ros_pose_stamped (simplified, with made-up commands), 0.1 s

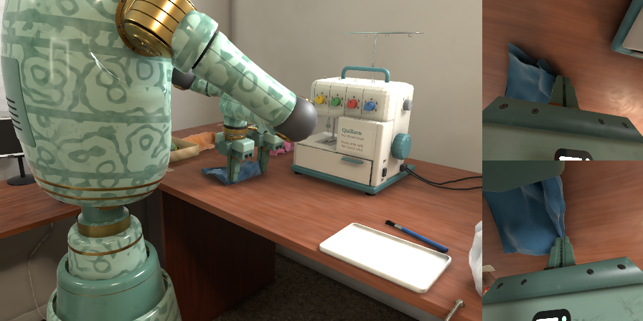R 361 -33 25, 0 9 -100, 17 -98 -8, 2. L 484 -15 25, -2 9 -100, 17 -98 -9, 2. Base. Camera -243 -908 416, 56 77 -31, 81 -59 0
right_pose: {position: {x: 0.3611, y: -0.0331, z: 0.0246}, orientation: {x: -0.995, y: -0.086, z: -0.003, w: 0.043}}
right_gripper: {position: 0.0022}
left_pose: {position: {x: 0.4837, y: -0.0154, z: 0.0246}, orientation: {x: -0.995, y: -0.086, z: 0.006, w: 0.045}}
left_gripper: {position: 0.0024}
base: {forward: 0.0000, left: 0.0000, turn_left: 0.000}

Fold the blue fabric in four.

right_pose: {position: {x: 0.3608, y: -0.0333, z: 0.0243}, orientation: {x: -0.995, y: -0.086, z: -0.003, w: 0.042}}
right_gripper: {position: 0.0302}
left_pose: {position: {x: 0.4834, y: -0.0156, z: 0.0248}, orientation: {x: -0.995, y: -0.086, z: 0.006, w: 0.045}}
left_gripper: {position: 0.0304}
